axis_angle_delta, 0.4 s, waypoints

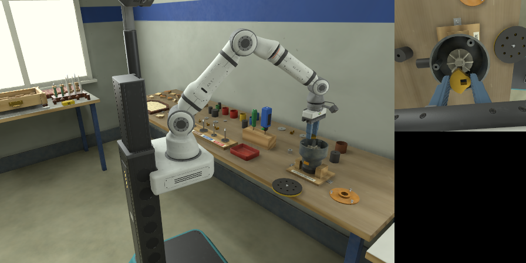R 585 -245 952, 0 0 -100, -99 -17 0, 35. Base. Camera -399 -1061 1484, 41 82 -39, 89 -46 -4

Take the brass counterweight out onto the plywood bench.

position: -5.6 12.2 -0.9; rotation: -0.75 0.08 -0.66 0.1; gripper: 0.0
base: 0.0 0.0 0.0
